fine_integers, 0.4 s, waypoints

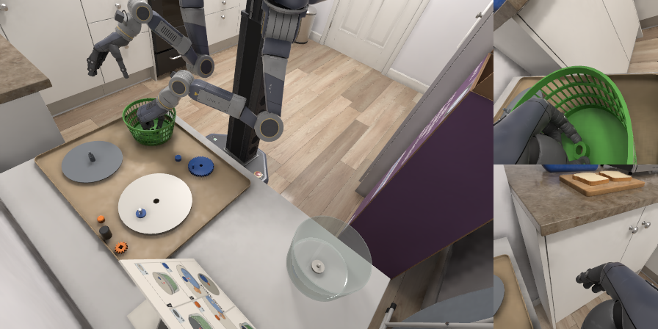R 448 -199 159, 33 39 -86, 67 -74 -7, 96, tips 15 -12 123, 21 106 124, 4 106 125, -13 107 122, -28 104 102. L 422 -10 25, -1 0 -100, -77 64 0, 9, tips 15 -30 124, 15 -63 125, 6 -45 63, -10 -42 57, -22 -42 52. Base. Camera 786 674 726, -55 -37 -75, -68 72 14
44846,-19873,15887,-26274,-9930,-6767,9600,1495,-1204,12306,2111,10565,12424,395,10633,12532,-1254,10669,12163,-2814,10436,10223,42151,-950,2500,13302,-28388,11,875,1513,-3011,12412,1540,-6269,12518,645,-4502,6325,-1038,-4168,5714,-2176,-4153,5169,0,0,0

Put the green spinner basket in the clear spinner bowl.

44848,-19862,15888,-26281,-9935,-6765,9600,1492,-1200,12307,2112,10562,12425,393,10631,12533,-1256,10666,12164,-2815,10434,10224,42976,1862,7046,14323,-27884,13,0,1600,-3829,12215,1640,-5370,12318,642,-4505,6315,-1038,-4268,5614,-2107,-4069,5226,2,-4,0
